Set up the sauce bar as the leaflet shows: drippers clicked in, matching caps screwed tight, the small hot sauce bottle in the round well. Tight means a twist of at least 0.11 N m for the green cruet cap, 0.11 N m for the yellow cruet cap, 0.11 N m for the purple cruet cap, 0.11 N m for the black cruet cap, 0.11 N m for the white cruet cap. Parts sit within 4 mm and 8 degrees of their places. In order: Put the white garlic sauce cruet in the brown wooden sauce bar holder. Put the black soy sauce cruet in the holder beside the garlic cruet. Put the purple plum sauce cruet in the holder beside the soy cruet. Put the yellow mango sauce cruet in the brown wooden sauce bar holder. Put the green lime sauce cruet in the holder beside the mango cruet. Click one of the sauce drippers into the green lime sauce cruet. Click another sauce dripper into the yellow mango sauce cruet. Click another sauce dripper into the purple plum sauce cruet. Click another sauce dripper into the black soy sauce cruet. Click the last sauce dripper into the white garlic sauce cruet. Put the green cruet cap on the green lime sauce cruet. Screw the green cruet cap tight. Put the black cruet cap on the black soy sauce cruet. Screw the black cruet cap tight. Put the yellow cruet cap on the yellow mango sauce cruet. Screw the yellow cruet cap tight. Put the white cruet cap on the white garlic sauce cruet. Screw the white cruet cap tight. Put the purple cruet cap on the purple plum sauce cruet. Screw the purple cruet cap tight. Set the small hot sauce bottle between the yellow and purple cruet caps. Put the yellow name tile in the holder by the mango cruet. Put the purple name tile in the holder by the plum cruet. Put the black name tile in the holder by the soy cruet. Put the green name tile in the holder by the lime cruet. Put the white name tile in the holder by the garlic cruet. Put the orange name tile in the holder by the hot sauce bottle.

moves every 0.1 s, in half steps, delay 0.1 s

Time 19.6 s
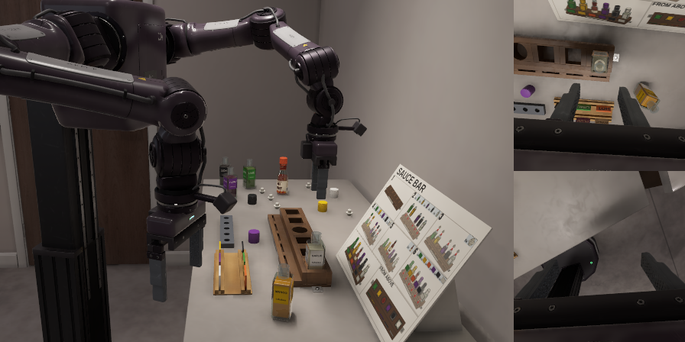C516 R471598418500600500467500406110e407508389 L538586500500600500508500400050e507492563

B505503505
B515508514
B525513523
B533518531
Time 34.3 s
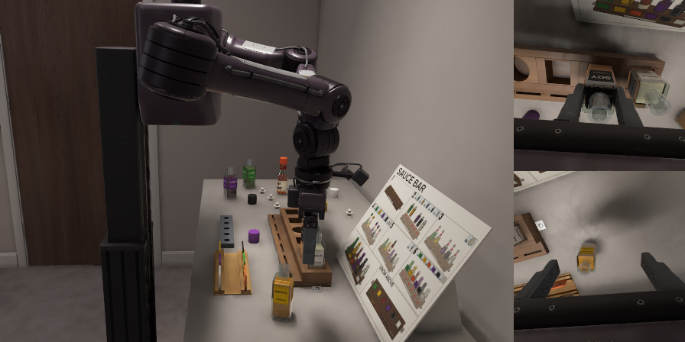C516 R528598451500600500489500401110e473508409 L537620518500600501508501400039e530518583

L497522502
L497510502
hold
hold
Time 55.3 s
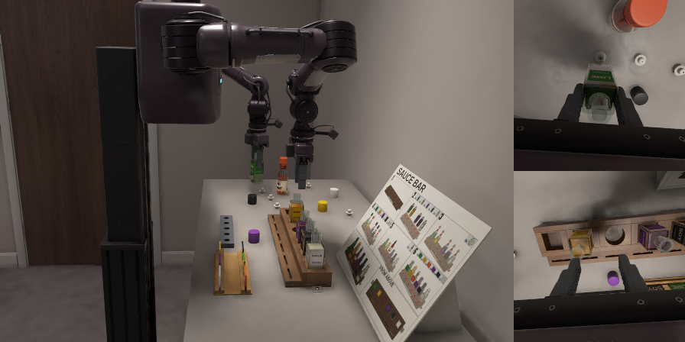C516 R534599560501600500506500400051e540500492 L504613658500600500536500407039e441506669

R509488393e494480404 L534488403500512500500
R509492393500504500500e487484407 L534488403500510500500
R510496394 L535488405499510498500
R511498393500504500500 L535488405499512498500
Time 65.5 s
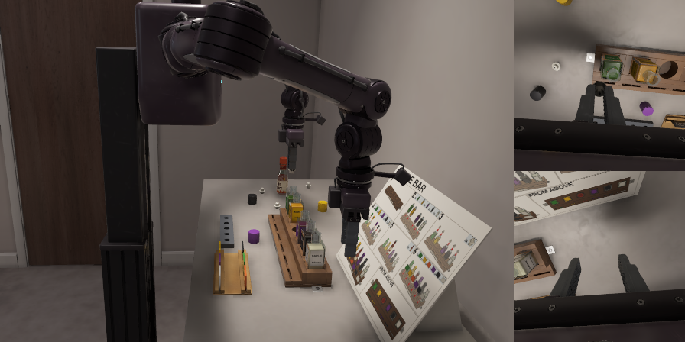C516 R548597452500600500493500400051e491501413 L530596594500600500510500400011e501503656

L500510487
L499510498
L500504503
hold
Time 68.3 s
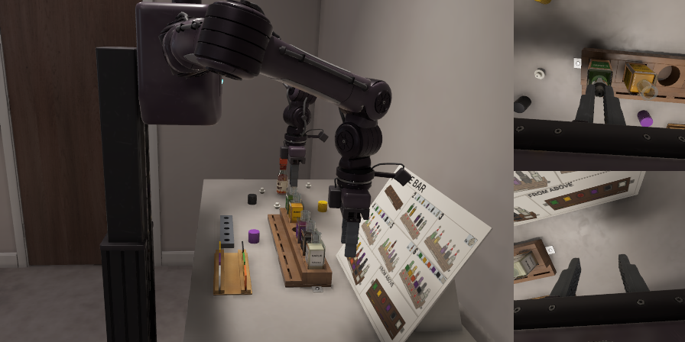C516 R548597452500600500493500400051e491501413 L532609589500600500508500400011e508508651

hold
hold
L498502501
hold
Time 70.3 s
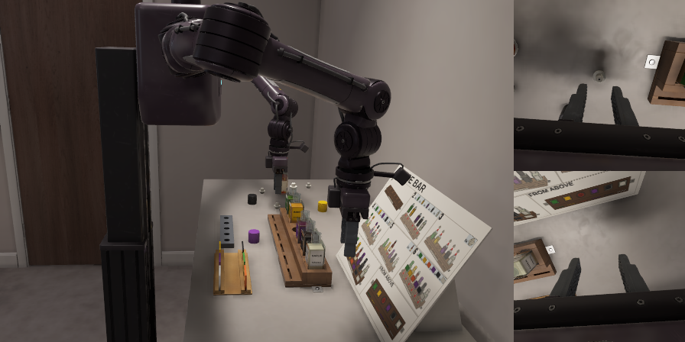C516 R548597452500600500493500400051e491502413 L521627623500600500508500400032e480512667

L499498498
hold
hold
hold
L499516498
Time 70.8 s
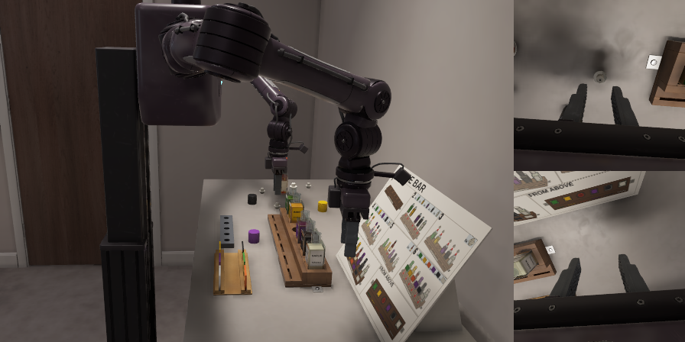C516 R548597452500600500493500400051e491502413 L521627623500600500508500400032e480512667

L499534498
L499540498
L500536500
L498530501
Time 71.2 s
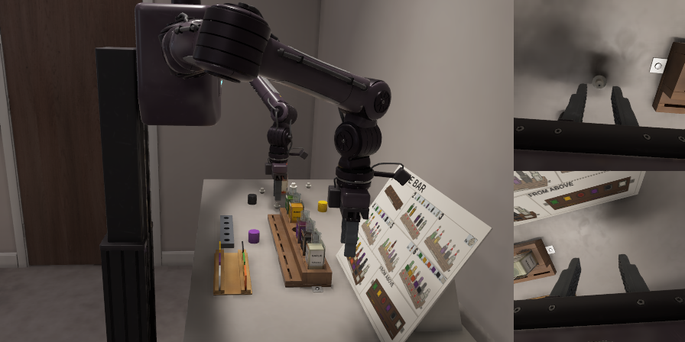C516 R548597452500600500493500400051e491502413 L521633622500600500508500400032e483514665

L497522500
L497510500
hold
hold
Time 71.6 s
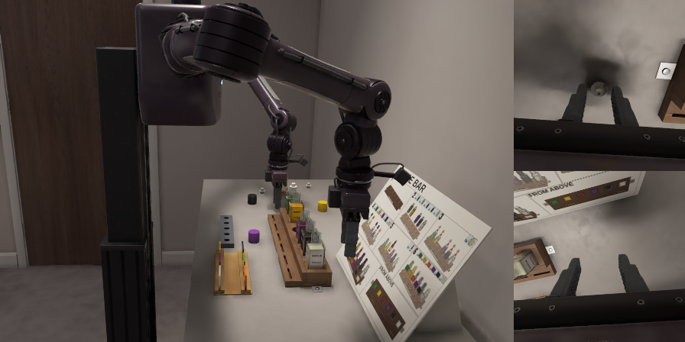C516 R548597452500600500493500400051e491502413 L521638622500600500508500400032e485517664

L497500500500500500468
hold
hold
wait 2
L498498501
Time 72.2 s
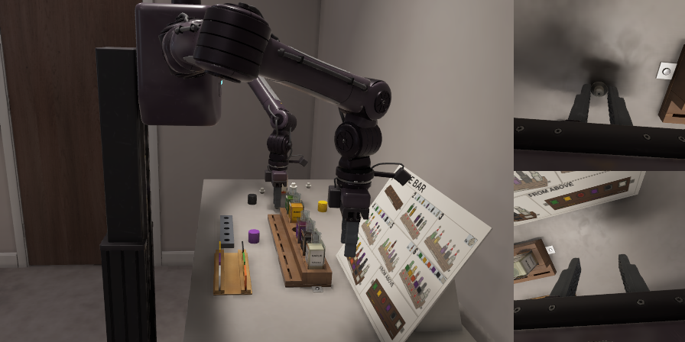C516 R548597452500600500493500400051e491502413 L521638622500600500508500400011e485517664

hold
hold
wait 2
L493470490
L487442477
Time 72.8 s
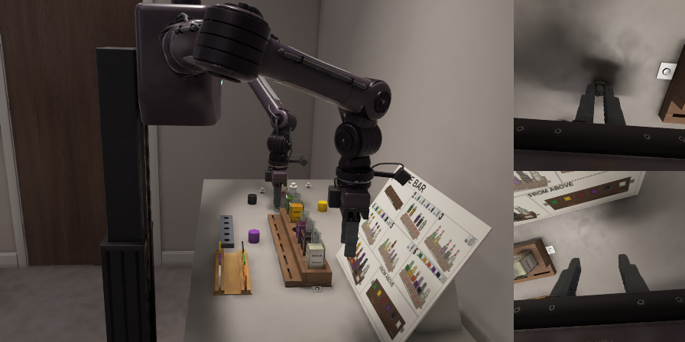C516 R548597452500600500493500400051e491502413 L521637622500600500508500400011e484516665

L476434453
L467436430
L471438416e539490485
L480440412e559490475
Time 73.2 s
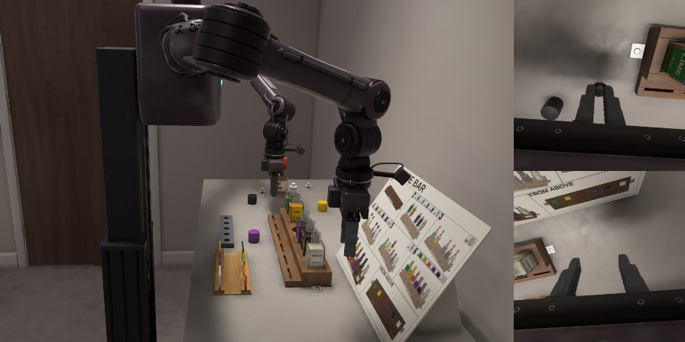C516 R547597452500600500493500400051e491502413 L517624612501600500508500400011e483513665

L496440412e574492461
L509442413e582494450
L524442416e585488443
L536440419e581476441
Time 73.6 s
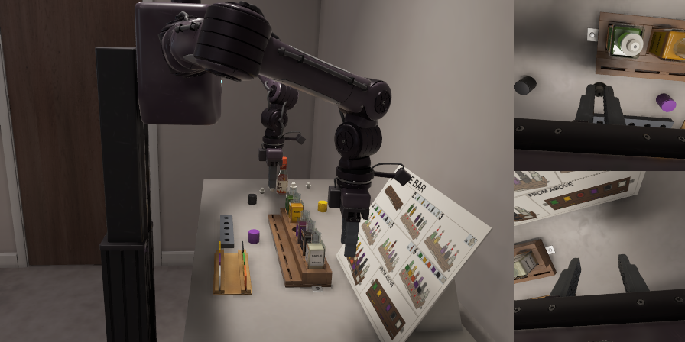C516 R548597452500600500493500400051e491501413 L516611593500600500508500400011e498511658

L548442428e576456434
L554444439e561438435
L550456454e543444447
L540470467e526468465
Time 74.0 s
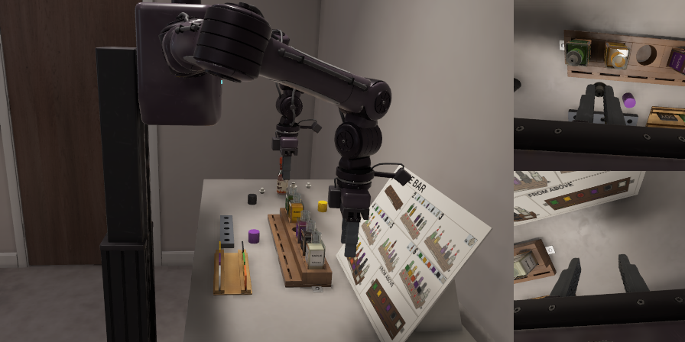C516 R548597452500600500493500400051e491502413 L526598577500600500508500400011e514502644

L524492482e516490478
L511508494e509506488
L503510500e505506494
Le502506499
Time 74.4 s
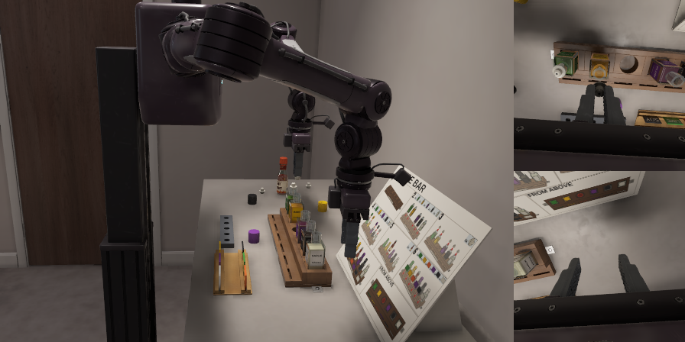C516 R548597452500600500493500400051e491502413 L533596571500600500508500400011e518498638

hold
hold
L497524502
L497548502
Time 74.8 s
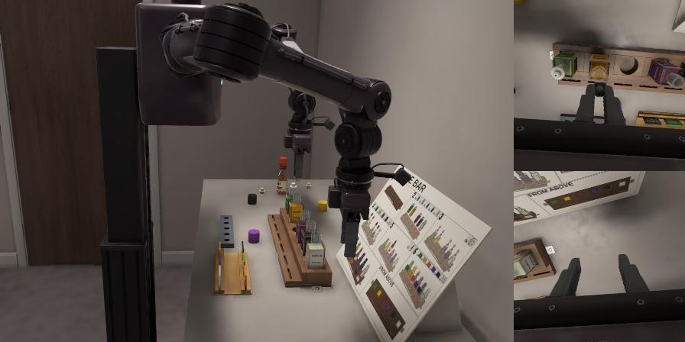C516 R548597452500600500493500400051e491502413 L533596571500600500508500400011e519499638

L497548502
L500534503
L498526501
L496524501
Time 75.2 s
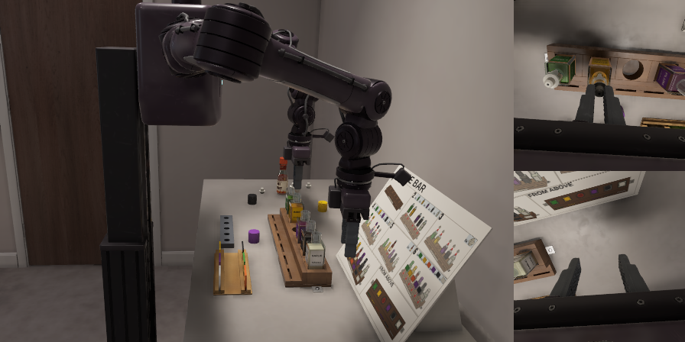C516 R548597452500600500493500400051e491502413 L533606571500600500508500400011e520504636

L497524502
L498522501e505506494
L497520502
L497522502
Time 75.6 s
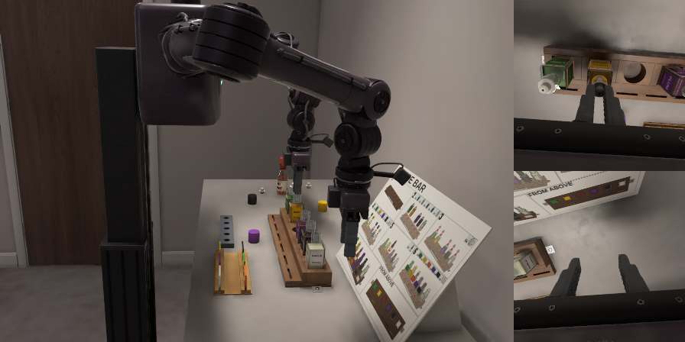C516 R547597452500600500493500400051e491502413 L533609571501600500508500400011e520506635

hold
hold
L497504502
L497490502
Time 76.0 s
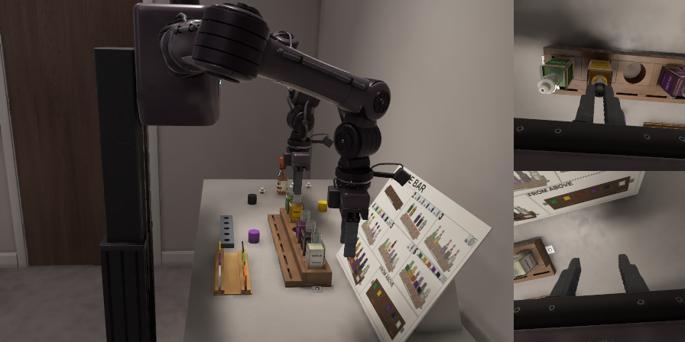C516 R547597452500600500493500400051e491502413 L533609571501600500508500400011e520506636

L498488501
L496490501
hold
hold
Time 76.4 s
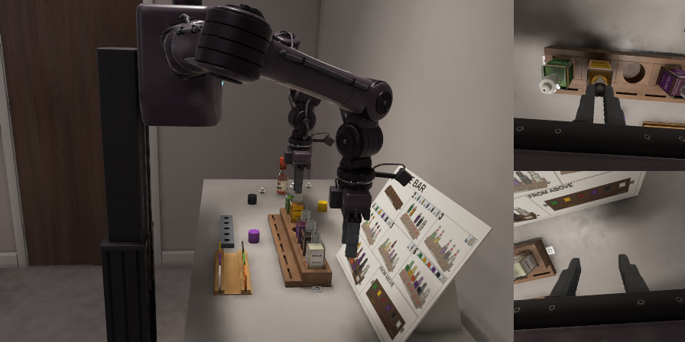C516 R548597452500600500493500400051e491502413 L533608571500600500508500400011e520505636

hold
L498502501
L498506501
L498508501
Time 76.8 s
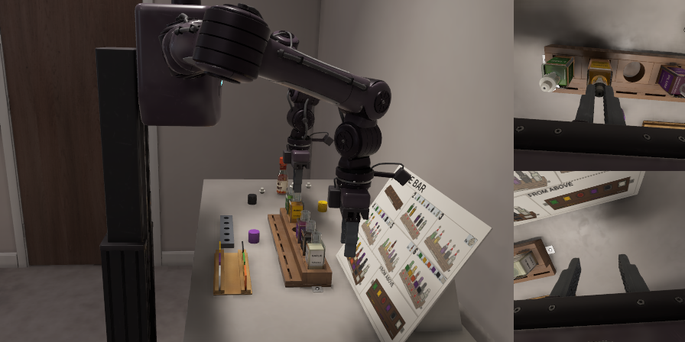C516 R548597452500600500493500400051e491502413 L533608571500600500508500400011e520505636

L497504502500500500517
L497502502
hold
hold
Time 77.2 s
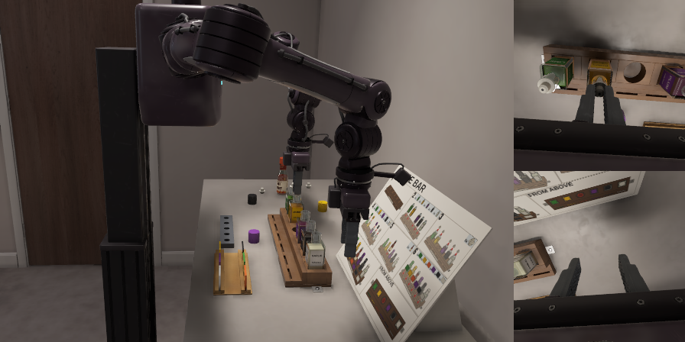C516 R547597452500600500493500400051e491502413 L533609571500600500508500400011e520506636

hold
hold
hold
hold
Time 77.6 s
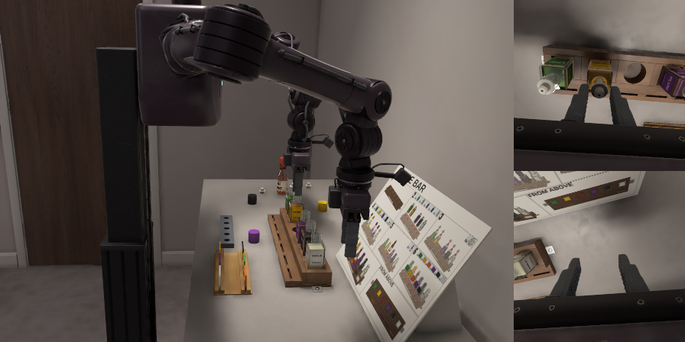C516 R548597452500600500493500400051e491502413 L533610571500600500508500400028e520506636

hold
L494470512500498500500
L491446527500496500504
L484452558500492500500
L474472588500486500500
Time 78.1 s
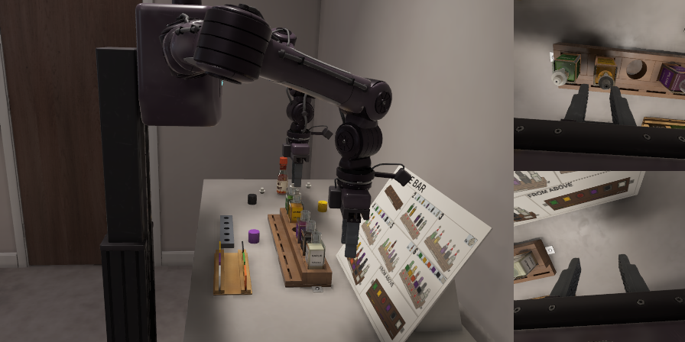C516 R548597452500600500493500400051e491502413 L532602575500600500510500401028e518503639

L469496602500484500500e424494578
L469514604500484500500e418500570
Re507496502 L472524602500484500500e413508564
L473528599500484500500e410518556
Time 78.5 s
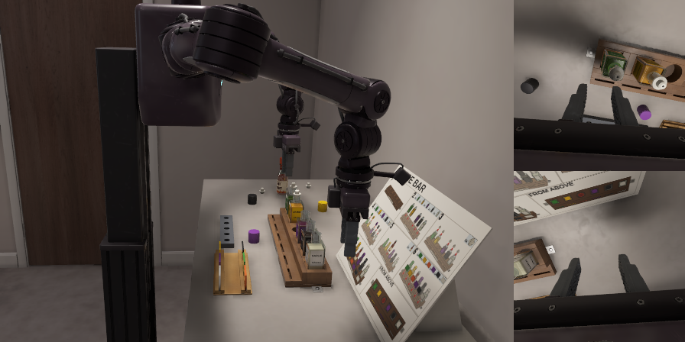C516 R547597452500600500493500400051e491502413 L526603597500600500522500402032e501501656

L470530599500484500500e408514548
L471532597500484500500e405520540
L473530599500482500500e403522529
L471532600500482500500
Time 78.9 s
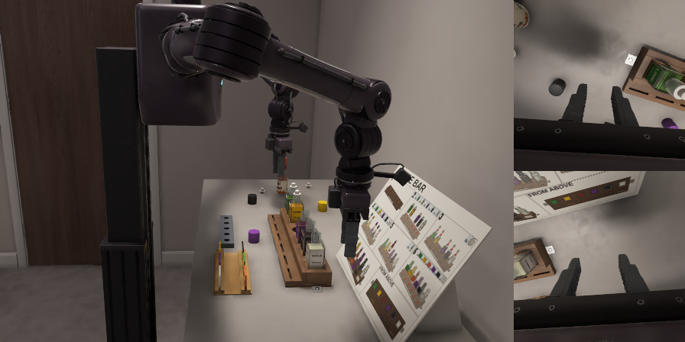C516 R547597452500600500493500400051e491502413 L519610622500600499536500407032e473506669

L473532599502484499500
L471532597502484499500
L473530596500484500500
L473530596500484500500
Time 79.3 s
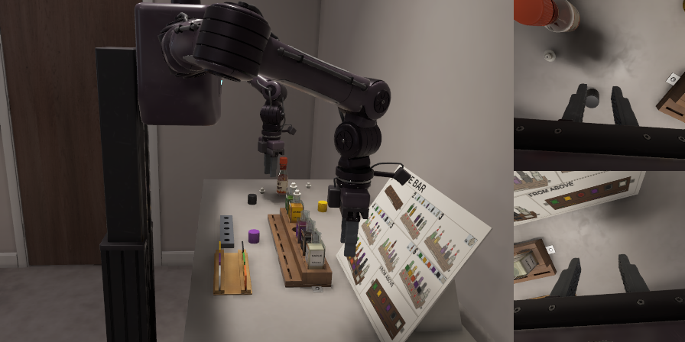C516 R547597452500600500493500400051e491502413 L513617644500600499547500412032e457508671

L473530593500484500500
L474530585500486500500
L482528559502492499500
L490526530502496499500
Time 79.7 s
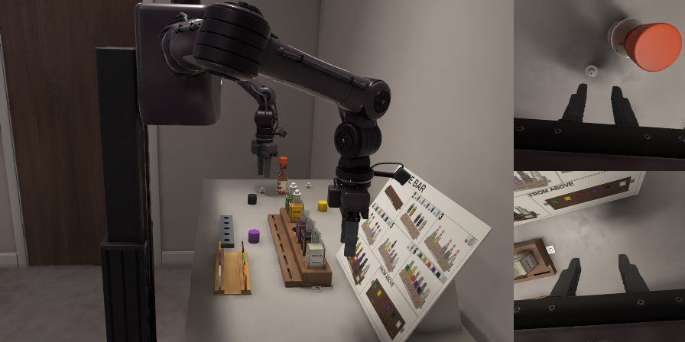C516 R547597452500600500493500400051e491502413 L509624662500600499556499417032e451508670

L496516511
L498504501
hold
hold
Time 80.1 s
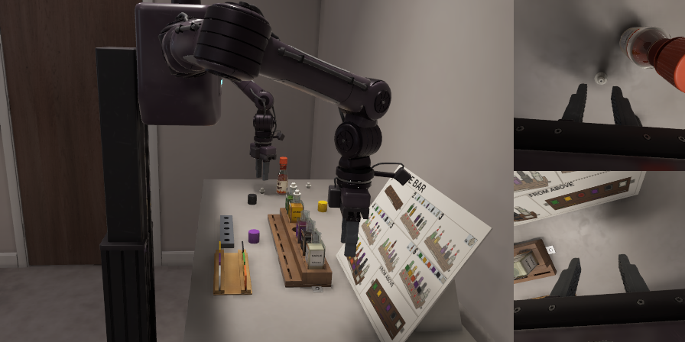C516 R548597452500600500493500400051e491502413 L508627663500600500556500417032e452508670

hold
hold
L499498498
L499498496
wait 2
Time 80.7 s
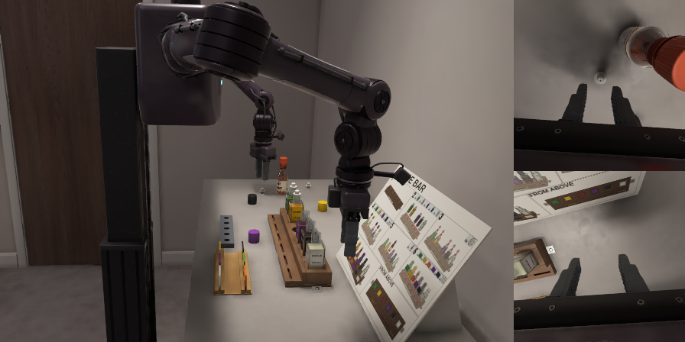C516 R548597452500600500493500400051e491502413 L508627663500600500556500417032e452508670

hold
L497516500
L500534500
L500540500
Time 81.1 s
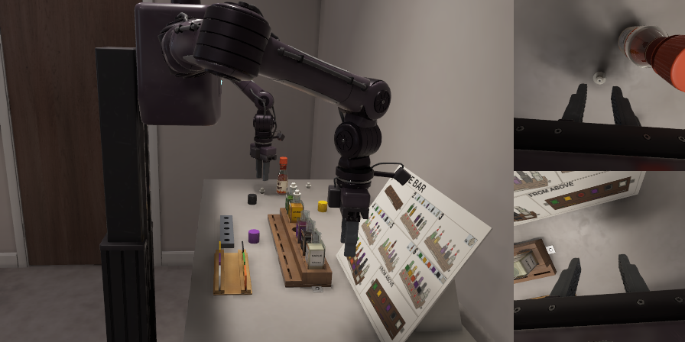C516 R547597452500600500493500400051e491502413 L508629663500600500556500417032e455508671

L499536498500498500500
L499528498
L499522498500500500500
L497512500
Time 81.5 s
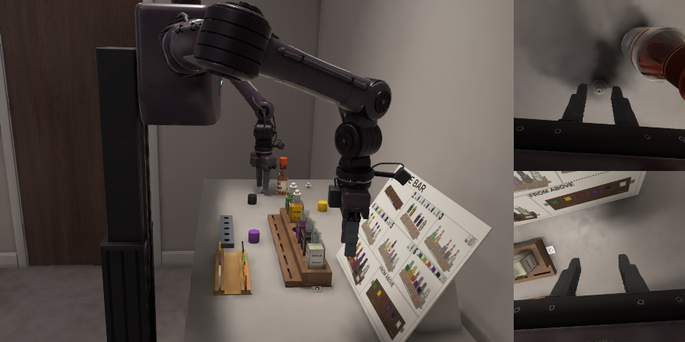C516 R548597452500600500493500400051e491502413 L509637663500600500557500418032e461510670

hold
L497498500
L497498500500500500468
hold
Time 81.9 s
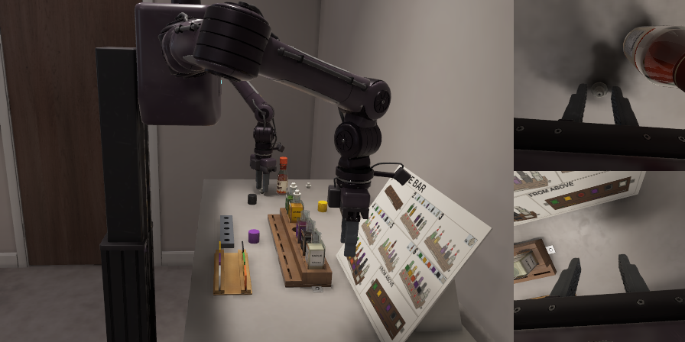C516 R547597452500600500493500400051e491502413 L509638663500600500557500418032e461510670

hold
hold
L499498498
hold
hold
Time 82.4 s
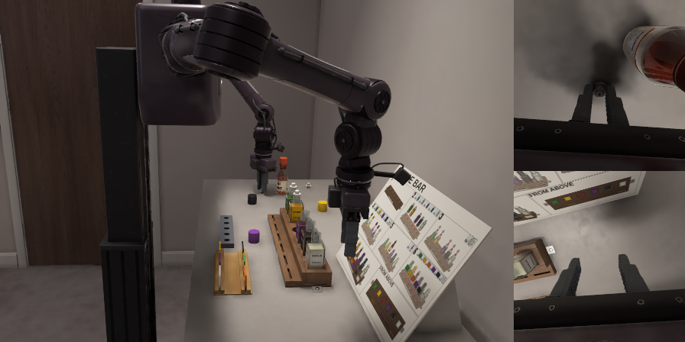C516 R548597452500600500493500400051e491502413 L509638663500600500557500418012e462510670

hold
hold
hold
L497474487502502499500
L494450469502504499500
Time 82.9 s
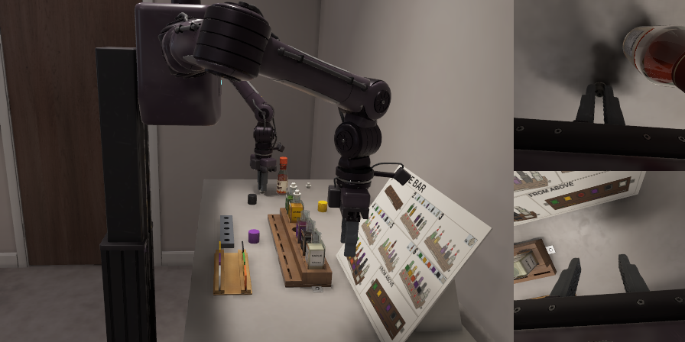C516 R548597452500600500493500400051e491502413 L509637662500600500557500417010e462510670

L488448439500506500500
L488458411498508501500
L491466399500510500500
L492470398500512500500
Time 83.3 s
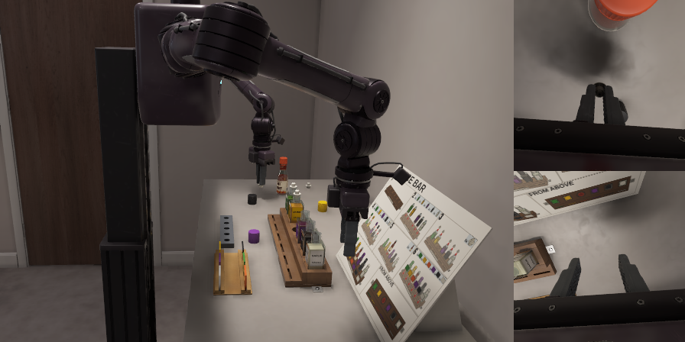C516 R547597452500600500493500400051e491502413 L507627647500600500552500415010e455508671

L497472397498512501500
L498472398498512501500
L501470399500512500500
L504470396500512500500
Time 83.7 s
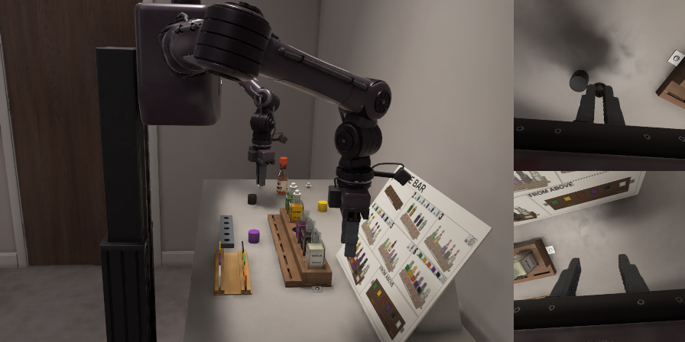C516 R548597452500600500493500400051e491502413 L507621625500600500544500410010e462509670

L507470397500512500500
L512470400500512500500
L515470401500512500500
L517470401498512501500
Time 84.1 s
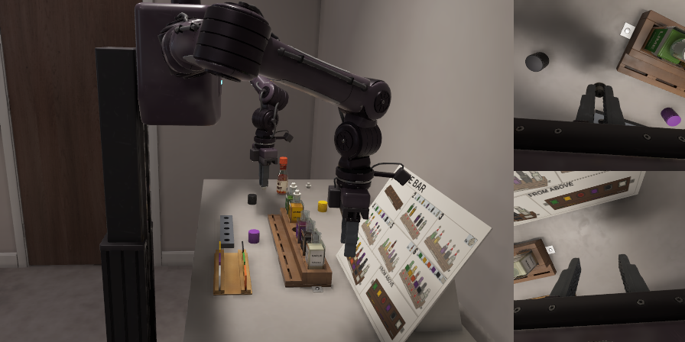C516 R548597452500600500493500400051e491502413 L509614602500600500535500406010e482512666

L520470401498512501500
L523470402500510500500e611492418
L527470404500510500500e605472404
L531468403500512500500e593458398
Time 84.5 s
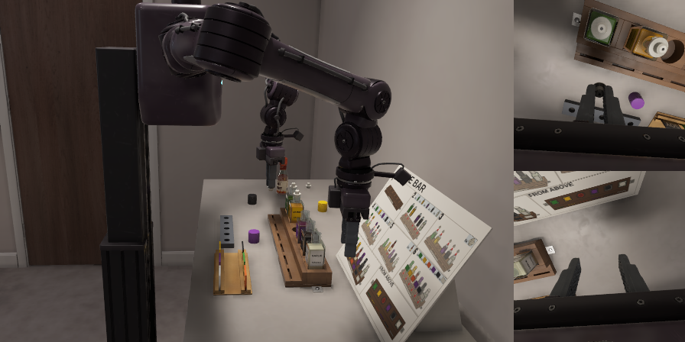C516 R548597452500600500493500400051e491502413 L515607580500600500527500404010e506513651

L533470404500512500500e579450396
Re507500502 L537470406500512500500e559454399
L539470410497512500500e542472407
L542468413497512500500e531482418
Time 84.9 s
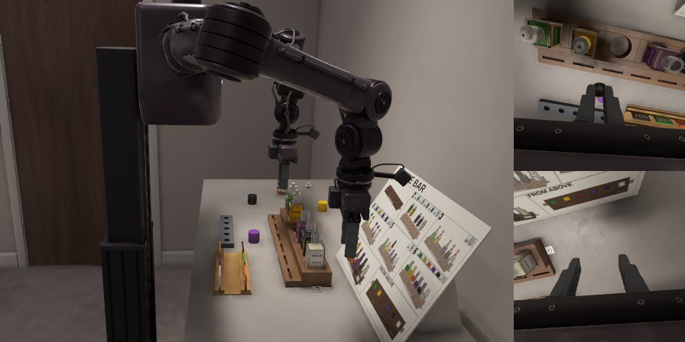C516 R548597452500600500493500400051e491502413 L524600556500600500517500401010e526502623

L541470418499512498500e524472413
L540474424499510498500e518462418
L534480439500508500500e511476431
L526488455500506500500e506492452
